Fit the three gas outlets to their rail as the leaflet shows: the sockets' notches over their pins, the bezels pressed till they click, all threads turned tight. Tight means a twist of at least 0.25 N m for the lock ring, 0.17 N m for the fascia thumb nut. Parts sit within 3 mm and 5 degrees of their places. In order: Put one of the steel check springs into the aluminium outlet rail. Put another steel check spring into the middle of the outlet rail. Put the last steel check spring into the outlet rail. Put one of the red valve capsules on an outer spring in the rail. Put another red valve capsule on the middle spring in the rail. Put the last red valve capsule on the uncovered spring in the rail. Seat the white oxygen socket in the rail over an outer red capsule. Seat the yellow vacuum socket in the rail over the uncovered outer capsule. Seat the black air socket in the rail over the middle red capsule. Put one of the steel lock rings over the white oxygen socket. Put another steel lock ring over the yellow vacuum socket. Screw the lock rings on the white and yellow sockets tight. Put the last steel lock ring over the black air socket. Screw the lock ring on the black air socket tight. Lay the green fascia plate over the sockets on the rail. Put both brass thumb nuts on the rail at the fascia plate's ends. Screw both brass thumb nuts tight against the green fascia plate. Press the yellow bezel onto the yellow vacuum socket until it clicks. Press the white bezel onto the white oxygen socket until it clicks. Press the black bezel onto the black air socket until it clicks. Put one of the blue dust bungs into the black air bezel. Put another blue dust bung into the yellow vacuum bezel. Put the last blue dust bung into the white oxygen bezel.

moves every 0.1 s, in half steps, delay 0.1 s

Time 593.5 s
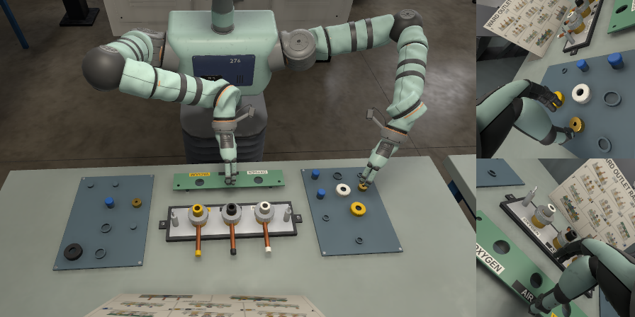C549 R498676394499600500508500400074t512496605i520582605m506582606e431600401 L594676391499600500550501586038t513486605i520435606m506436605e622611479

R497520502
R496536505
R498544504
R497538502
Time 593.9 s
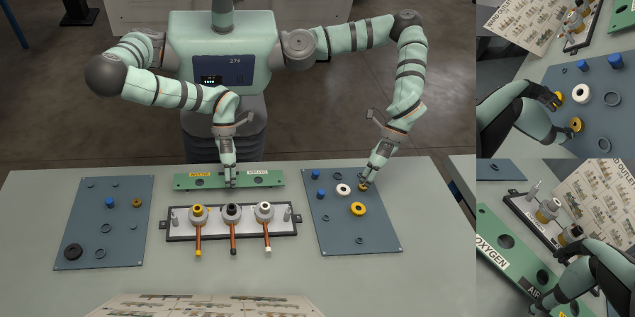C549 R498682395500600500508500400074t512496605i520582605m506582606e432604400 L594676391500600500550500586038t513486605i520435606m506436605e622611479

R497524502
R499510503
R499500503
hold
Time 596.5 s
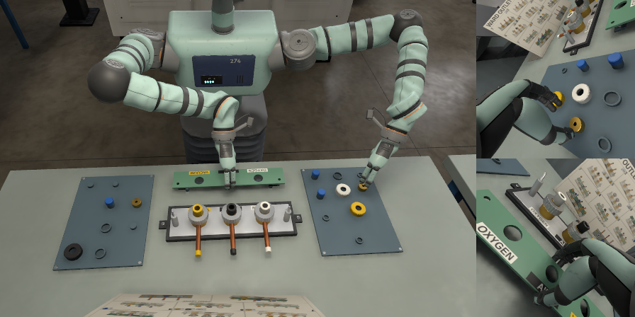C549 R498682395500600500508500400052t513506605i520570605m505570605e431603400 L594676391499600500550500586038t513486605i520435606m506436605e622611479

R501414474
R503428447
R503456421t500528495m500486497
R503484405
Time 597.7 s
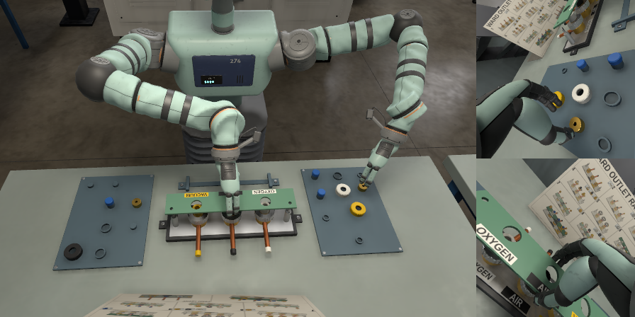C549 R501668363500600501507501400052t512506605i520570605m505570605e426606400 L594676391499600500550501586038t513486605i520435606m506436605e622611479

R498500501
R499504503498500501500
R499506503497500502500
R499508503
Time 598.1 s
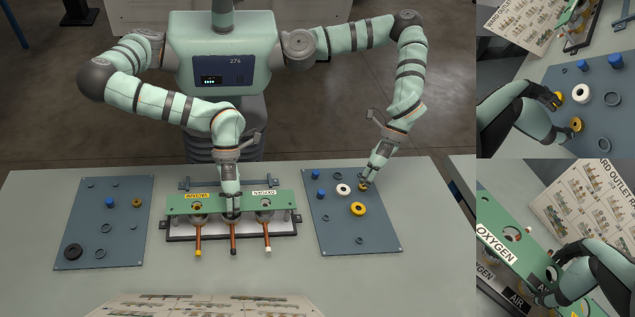C549 R501669363500600500507500400052t512506605i520570605m505570605e427606399 L594676391499600500550500586038t513486605i520435606m506436605e622611479

R499508503
R499506503
R499506503
R498508501
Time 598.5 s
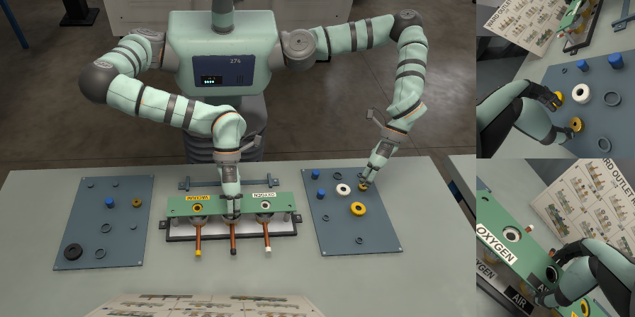C549 R501671363499600499507499400052t512506605i520570605m505570605e428608399 L594676391499600500550500586038t513486605i520435606m506436605e622611479

R497508502
R497508502
R497508502t502528496
R498508501
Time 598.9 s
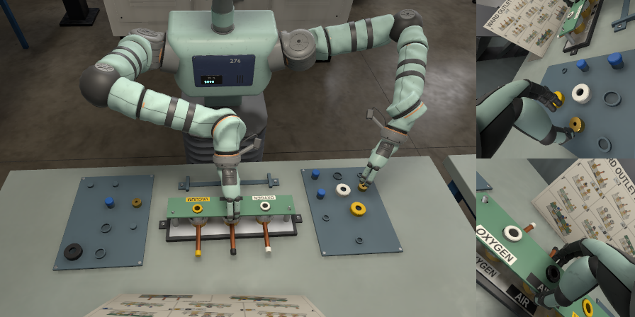C549 R501674363499600499507499400052t512506605i520570605m505570605e428610398 L594676391499600500550501586038t513486605i520435606m506436605e622611479

R499508503
R498504504
R497500502
hold
hold
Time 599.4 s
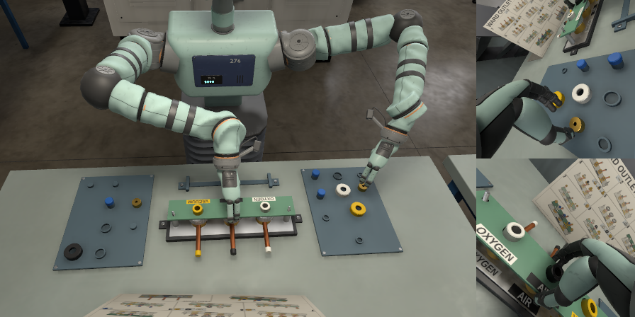C549 R501676363499600499507499400052t512505605i520570605m505570605e428610398 L594676391499600500550501586038t513486605i520435606m506436605e622611479

Rt501514499i500493500m500493499
Rt499500500i500499500m500499500
Rt500499500i500501500m500501500
Rt500499500i500502500m500502500
Rt500499500i500502500m500502500
Rt500498500i500503500m500503500
Rt500495500i500506500m500506500
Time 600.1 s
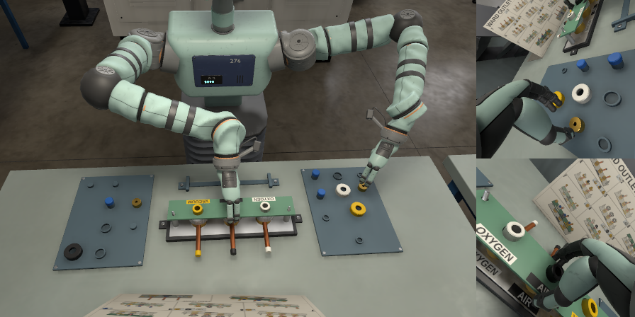C549 R501676363499600499507499400058t512502604i520573605m505573605e428611398 L594676391499600500550501586038t513486605i520435606m506436605e622611479

Rt500496500
Rt500499500
hold
R499490503500498500500
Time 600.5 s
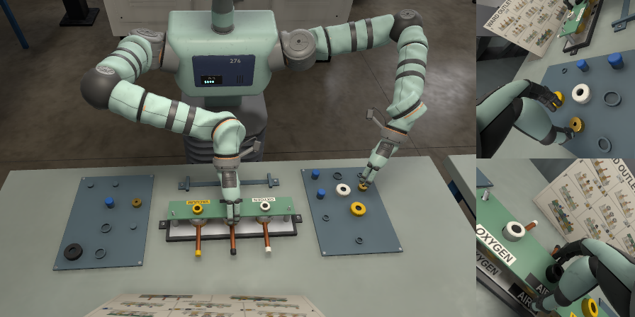C549 R501676363499600499507499400067t512499604i520578605m505578605e428611398 L594676391499600500550501586038t513486605i520435606m506436605e622611479

R499478503500496500500
R490460503500490500500t500505500i500494500m500494500
R477442505500482500500t500511500i500488500m500488500
R454448509500474500500t500512500i500488500m500488500
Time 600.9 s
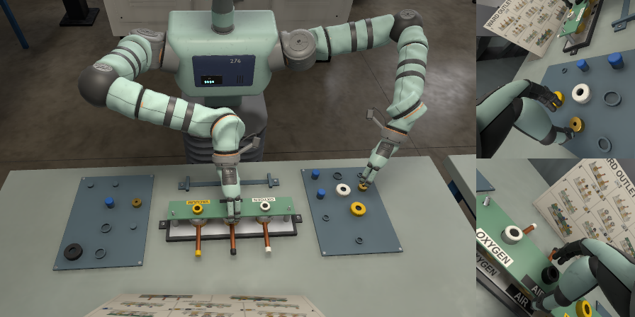C549 R500672363499600499511499401065t512500604i520577605m505578605e426608399 L595676391499600500550501586038t513486605i520435606m506436605e622611479

R430470512502468499500t500504500i500499500m500499500
R415490514502466499500t501507500i500497500m500497500
R411498514500466500500t500501500i500498500m500498500
R412500516500464500500t500504500i500495500m500495500
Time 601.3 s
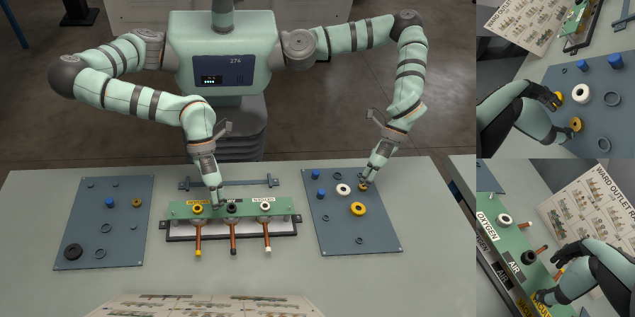C549 R487665365500600499533499406047t512510605i520569605m505569605e407608404 L594676391499600500550501586038t513486605i520435606m506436605e622611479

R412500516503464501500t500506500
R410500517503464501500t501517497i499492499m500492498
R410500517502464499500t500502500i500498500m500499500
R407500516502466499500t500497500i500501500m500501500
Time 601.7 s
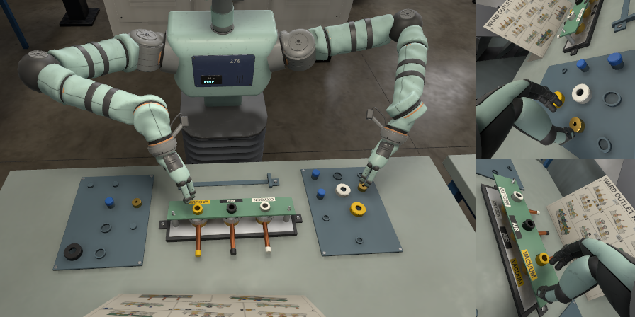C549 R468665368500600499557499418034t513517604i520564605m505564605e386612415 L594676391499600500550501586038t513486605i520435606m506436605e622611479

R407500516503466501500
R409502515503464501500
R409504515502464499500
R421518513502466499500
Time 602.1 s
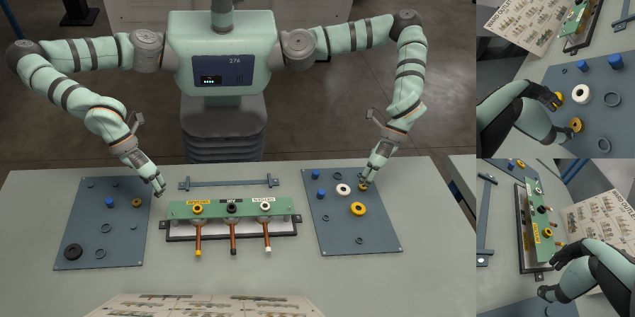C549 R446666372500600500579500439037t513515604i520564605m505564605e369614434 L594676391499600500550501586038t513486605i520435606m506436605e622611479

R447542509503468501500
R471548506503474501500
R488538503500482500500
R498520501500490500500
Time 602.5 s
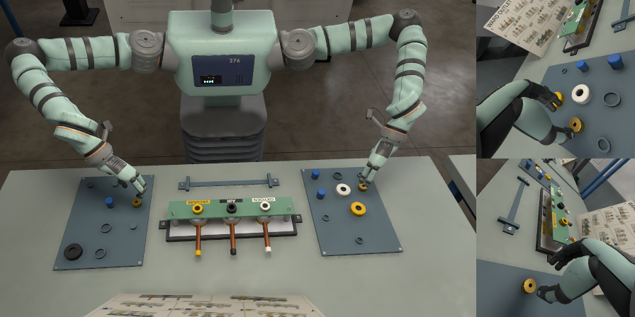C549 R436674373501600501590500457037t513515604i520564605m505564605e367618436 L594676391500600500550500586038t513486605i520435606m506436605e622611479

R501506502
hold
hold
hold
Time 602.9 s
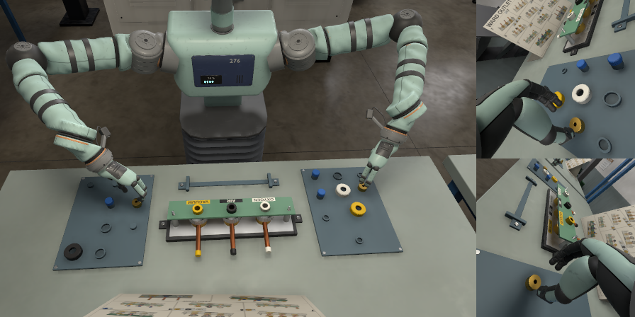C549 R436676373501600501592500460037t513515604i520564605m505564605e367619435 L594676391500600500550500586038t513486605i520435606m506436605e622611479

R499508503 L501508502
R500520504498500501500 L501522502
R500534504 L501538502500502500500
R499544503 L501546502
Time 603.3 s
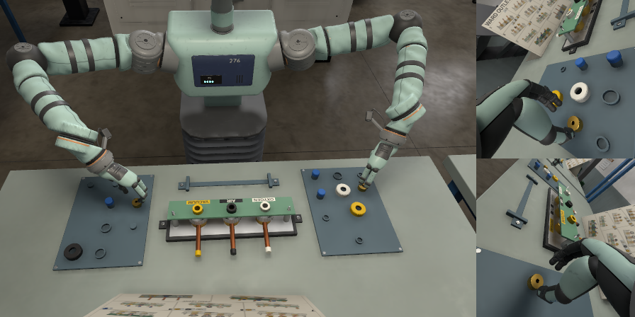C549 R436678373500600500592500460037t513515604i520564605m505564605e367619435 L594678391500600500550500586038t513486605i520435606m506436605e622612478

R499538503 L501538502
R499524503 L498524501
R499510503 L499510503
hold
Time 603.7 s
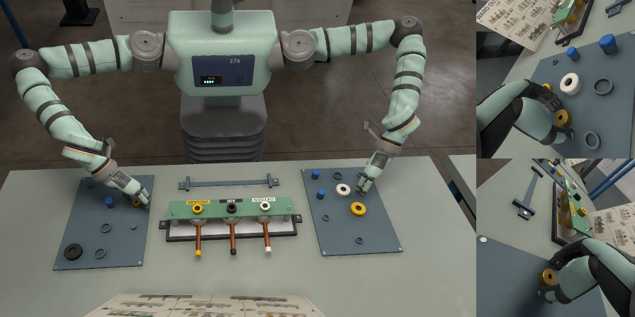C549 R436687373500600500592500460037t513515604i520564605m505565605e367623434 L595687391499600500551500586038t513486605i520435606m506436605e623614475

hold
Rt500503500i500497500m500498500 Lt500497500i500503500m500502500
Rt500505500i500495500m500496500 Lt500495500i500506500m500505500
Lt500495500
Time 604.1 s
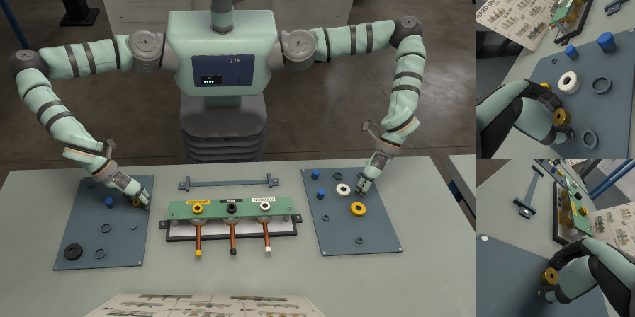C549 R436687374500600500592500460037t513515604i520564605m505564605e367623434 L595687391500600500551500586037t513485605i520436606m506436605e623614475

Rt500504500i500495500m500496500 Lt500495500i500506500m500505500
Rt500504500i500495500m500496500 Lt500495500i500506500m500505500
Rt500504500i500495500m500496500 Li500506500m500505500
Rt500504500i500495500m500496500 Lt500495500i500506500m500505500
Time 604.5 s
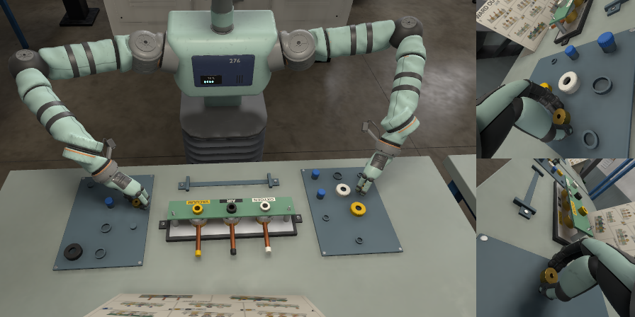C549 R436687373500600500592500460025t513520604i520557605m505559605e367623434 L595687391500600500551500586023t513479605i520444606m506443605e623614475

Rt500504500i500495500m500496500 Lt499500500i500503500m500505500
Rt500499500i501500500m500496501 Lt500496499i499503499m500501500
Rm500496501 Lt501490497i499505498m500503498
Rt500505499i500497499m500499500 Lt502483495i499507497m499505497
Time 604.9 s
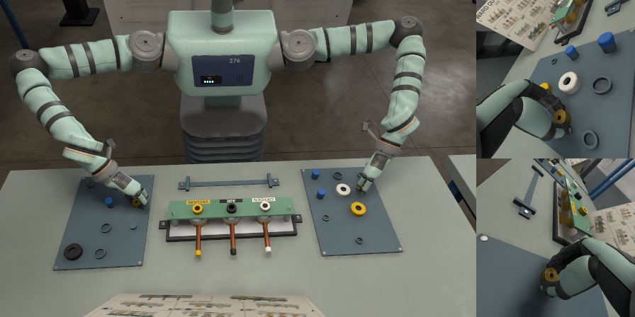C549 R436687373500600500592500460021t513521605i520555606m505555606e367623434 L595687391500600500551500586021t513479605i520447606m506445606e623614475

Rt501512497i499493498m500498498 Lt502483495i499508497m499506497
Lt501483495i498509497m499507497
Rt501509498i499495499 Lt501484495
Rt501510498i499494499m500496499
